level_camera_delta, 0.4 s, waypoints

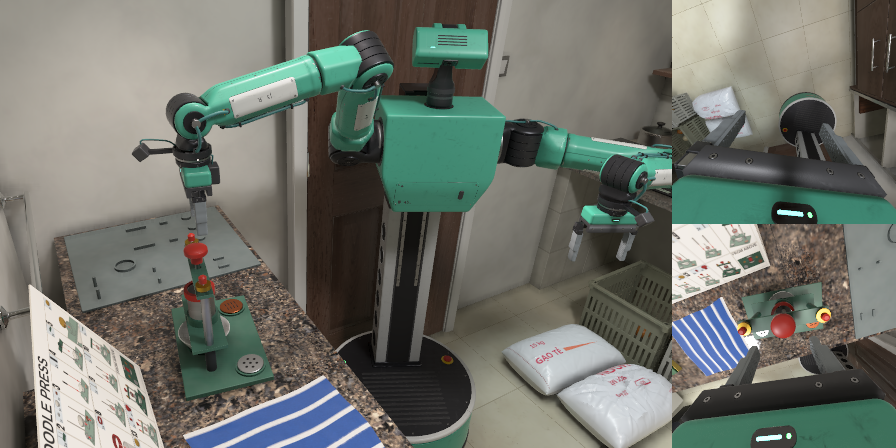R -255 487 905, -1 100 0, -36 0 93, 74. L 640 626 1045, 0 100 0, -100 0 -7, 110. Base. Camera 814, 2 47 88, 100 -3 0

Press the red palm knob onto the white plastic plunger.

R565464541 L501500501500500500500 B500500500
